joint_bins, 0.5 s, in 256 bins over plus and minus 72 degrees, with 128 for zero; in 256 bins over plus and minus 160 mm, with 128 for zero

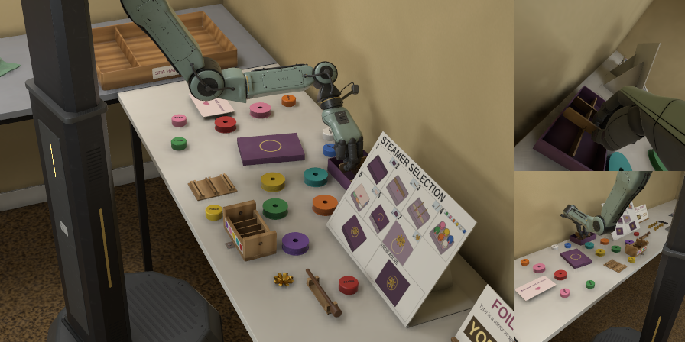R joints 26 24 69 -42 -84 80, 551 -377 53, -2 -9 -100, -24 -97 9, 0, tips 19 48 148, 31 64 149, 8 65 150, -13 52 67. Torso joints 736. Base. Camera -875 -1869 1390, 49 67 -55, 80 -59 0

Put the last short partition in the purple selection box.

128 128 124 128 131 131 0 128 128 128 128 128 128 128 128 128 128 128 128 128 128 128 128
